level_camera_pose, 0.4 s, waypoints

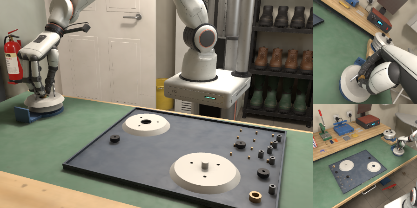R -381 357 1052, -3 100 -9, -51 -9 -85, 6, tips 22 52 176, 34 81 178, 9 78 178, -14 61 79, -31 59 72. Base. Camera 1263, 0 36 93, 100 0 0
R405589513497600491449491415006t500500500i500500500m500500500r500500500l500500500 B500500500

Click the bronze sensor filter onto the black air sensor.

R405589513497600491449491415014t500497500i499504499m500505500l501500500
